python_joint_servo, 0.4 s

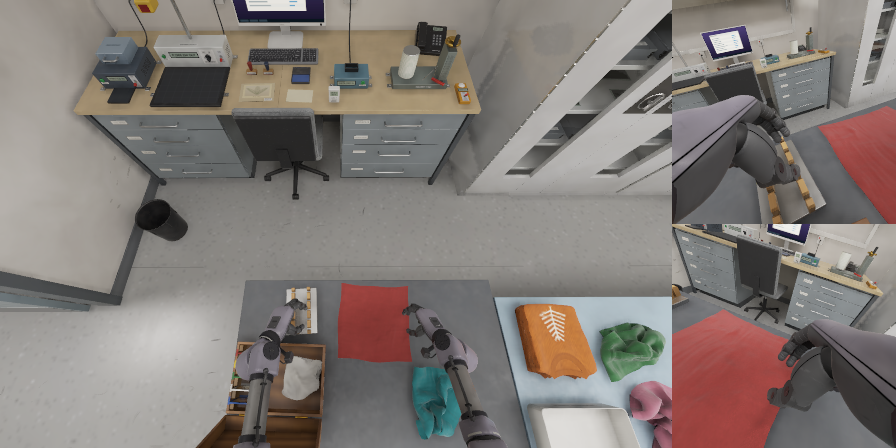R joints -21 11 78 58 -27 -31, 275 -263 870, 0 37 -93, 100 1 0, 43, tips 15 18 125, 23 76 125, 5 76 126, -11 40 66, -27 37 60. L joints -26 -7 94 43 -32 -30, 298 111 940, 9 -46 -88, -99 4 -13, 43, tips 15 -18 124, 23 -76 125, 5 -76 125, -11 -40 66, -27 -37 59. Torso joints 776. Base. Camera 220 -2 1867, 41 -1 -91, -3 -100 0
right.servo_j([-0.358, 0.196, 1.369, 1.016, -0.474, -0.548])
right.gripper.move(0.043)
right.move_thumb(0.015, 0.018, 0.125)
right.move_index(0.023, 0.076, 0.125)
right.move_middle(0.005, 0.076, 0.126)
right.move_ring(-0.011, 0.040, 0.066)
right.move_little(-0.027, 0.037, 0.060)
left.servo_j([-0.449, -0.130, 1.644, 0.745, -0.553, -0.532])
left.gripper.move(0.043)
left.move_thumb(0.015, -0.018, 0.124)
left.move_index(0.023, -0.076, 0.125)
left.move_middle(0.005, -0.076, 0.125)
left.move_ring(-0.011, -0.040, 0.066)
left.move_little(-0.027, -0.037, 0.059)
torso.move(0.776)
base.move(0.000, 0.000, 0.000)

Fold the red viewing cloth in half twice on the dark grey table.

right.servo_j([-0.349, 0.117, 1.382, 0.898, -0.490, -0.516])
right.move_thumb(0.015, 0.018, 0.124)
right.move_middle(0.005, 0.075, 0.125)
left.servo_j([-0.449, -0.131, 1.644, 0.746, -0.553, -0.533])
left.move_index(0.024, -0.076, 0.125)
left.move_ring(-0.012, -0.040, 0.065)
base.move(-0.001, -0.030, -0.016)
